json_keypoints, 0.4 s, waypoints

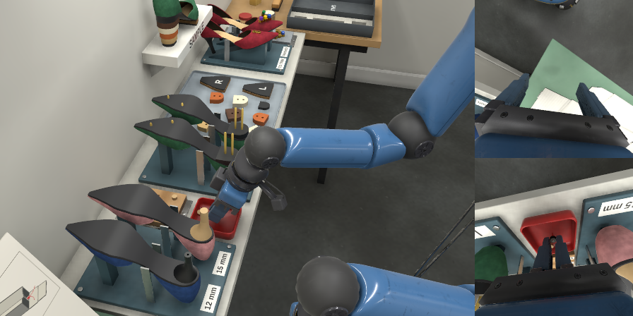R 626 -180 23, 39 -16 -91, 38 93 0, 12. L 529 184 52, 0 0 -100, 0 100 0, 94. Camera 690 477 761, -12 -74 -66, -99 15 1
{"right": {"points": [578.7, -160.7, 131.4, 619.7, -195.3, 22.8, 631.9, -165.4, 22.7]}, "left": {"points": [529.2, 183.8, 172.1, 529.2, 240.8, 52.1, 529.2, 126.8, 52.1]}}

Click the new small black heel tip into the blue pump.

{"right": {"points": [578.5, -161.1, 131.6, 617.2, -201.7, 23.0, 634.4, -159.3, 23.0]}, "left": {"points": [529.1, 183.8, 172.2, 529.1, 240.8, 52.2, 529.1, 126.8, 52.1]}}
